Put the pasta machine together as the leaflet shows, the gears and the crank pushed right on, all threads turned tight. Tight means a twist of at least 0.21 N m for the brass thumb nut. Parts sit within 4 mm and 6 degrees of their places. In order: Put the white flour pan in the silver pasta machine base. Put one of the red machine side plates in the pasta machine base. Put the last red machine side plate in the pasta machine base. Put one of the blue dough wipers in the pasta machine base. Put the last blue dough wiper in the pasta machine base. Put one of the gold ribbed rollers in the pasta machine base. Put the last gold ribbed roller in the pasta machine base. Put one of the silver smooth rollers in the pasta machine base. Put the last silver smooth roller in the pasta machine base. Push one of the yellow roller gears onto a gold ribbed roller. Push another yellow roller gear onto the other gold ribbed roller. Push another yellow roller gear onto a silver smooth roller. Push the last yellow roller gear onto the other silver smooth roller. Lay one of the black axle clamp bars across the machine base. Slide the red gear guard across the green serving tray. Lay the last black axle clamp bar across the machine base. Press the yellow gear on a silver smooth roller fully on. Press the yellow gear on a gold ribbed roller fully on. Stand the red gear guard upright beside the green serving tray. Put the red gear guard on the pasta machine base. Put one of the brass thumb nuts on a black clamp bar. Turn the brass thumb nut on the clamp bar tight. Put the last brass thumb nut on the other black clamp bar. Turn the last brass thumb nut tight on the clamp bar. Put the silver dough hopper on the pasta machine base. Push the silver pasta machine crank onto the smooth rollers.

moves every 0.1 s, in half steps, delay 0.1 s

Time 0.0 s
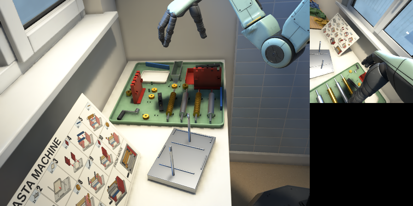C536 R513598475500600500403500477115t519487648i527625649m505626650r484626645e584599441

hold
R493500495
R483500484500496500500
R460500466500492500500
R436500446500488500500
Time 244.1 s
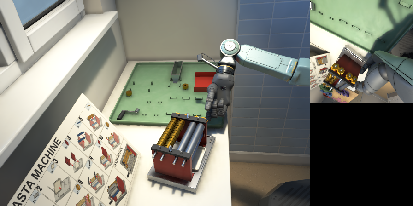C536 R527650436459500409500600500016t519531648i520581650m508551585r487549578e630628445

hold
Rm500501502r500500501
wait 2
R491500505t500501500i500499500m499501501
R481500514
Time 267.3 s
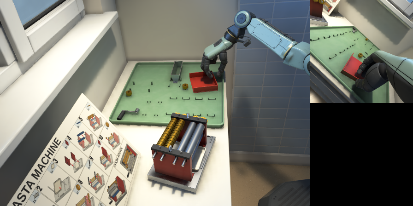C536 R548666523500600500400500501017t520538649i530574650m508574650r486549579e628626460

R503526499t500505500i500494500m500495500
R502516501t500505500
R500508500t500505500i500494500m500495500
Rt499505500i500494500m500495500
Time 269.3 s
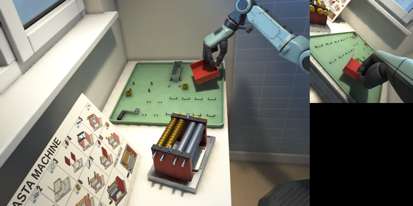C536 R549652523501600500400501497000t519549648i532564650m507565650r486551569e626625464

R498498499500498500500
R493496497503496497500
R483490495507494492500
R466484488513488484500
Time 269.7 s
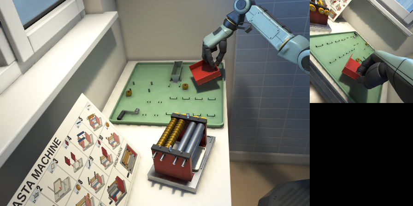C536 R548651522503600502400503495000t519548648i534563650m507565650r486552567e625624464

R452478480518482477500
R442474474523478470500
R439472470524476467500
R439474469525474465500
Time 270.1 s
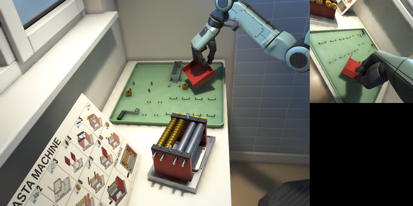C536 R538647518521596519405524483000t519548648i534563650m507565650r486552567e614621466

R445476466527474466500i493482491
R448478464527474466500
R453480461525476465500
R456482460524476467500t507532485m499481489
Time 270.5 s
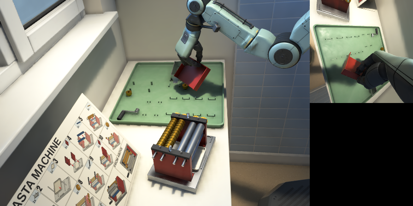C536 R526641512540581543420554473000t518548648i536560649m507566650r486552567e597614464

R459486457526474468500
R464490455527474466500
R468494452527474466500i490483491m495483491
R470500451524474467500
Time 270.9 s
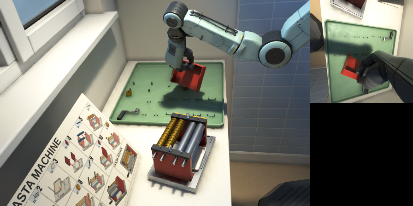C536 R518638504548557566443578474000t519548648i535560649m512566650r486552567e584607456

R475506451525474465500t507532485
R480508449527474466500
R485510446526476468500t510532485i494483492
R490508446524476467500
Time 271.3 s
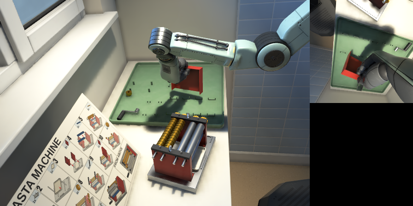C536 R513638493545529585471594483000t518548648i532561649m512566650r486552567e577603445

R492510447524476467500i496484492
R495518455520480473500t511533485i502485494
R497524466515484480500
R501530481510490487500
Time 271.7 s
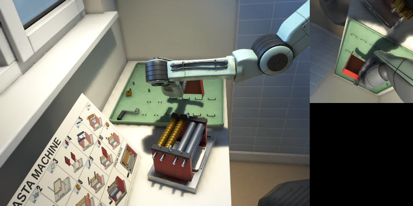C536 R510640483534504594495600497000t519547648i528562650m512564650r486552567e573601435

R501532492i497482492m495484491
R501526498
R500514500
R500506500t505533485i492482491
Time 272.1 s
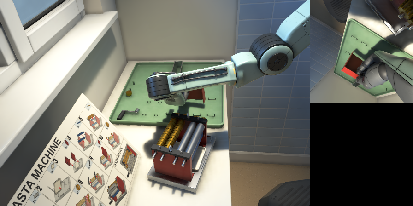C536 R510646481531500595500600500000t523547648i534562650m510564650r486552567e572599433

hold
R500500500
hold
R500500500501500498500
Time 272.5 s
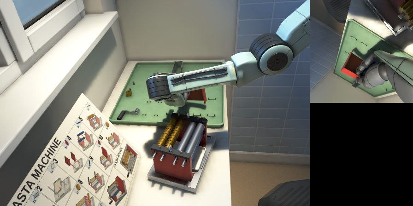C536 R510647481531500595499600500000t522547649i535560649m510564650r486552567e572599433

hold
hold
R500502500502500512500
R498508499502498520500
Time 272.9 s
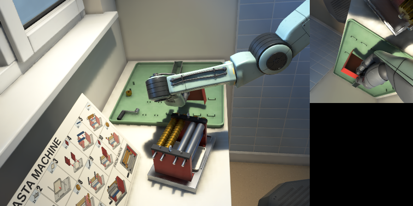C536 R510647481532501595496600501000t522547649i535560649m510564650r486552567e572600433

R498516499502498520500
R498518499504500517500
R497514501t506534484i490483491
R498510499
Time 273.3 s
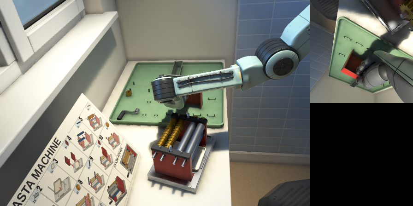C536 R510650481531502595485599502000t522547649i535560649m510564650r486552567e576603433

hold
hold
hold
R500502500499500502500t503518493i493490495m498492496
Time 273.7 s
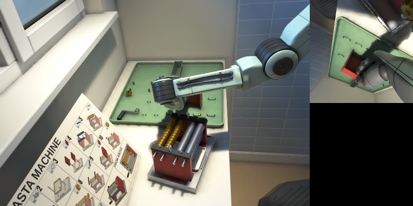C536 R509651481531502595485599503000t522546649i536560649m510564650r486552567e576603432

Rt500501500i500500501m500499500
R500502500500500500500t500499500i501501500m500501500
hold
Rt501501499i501502499m500501499
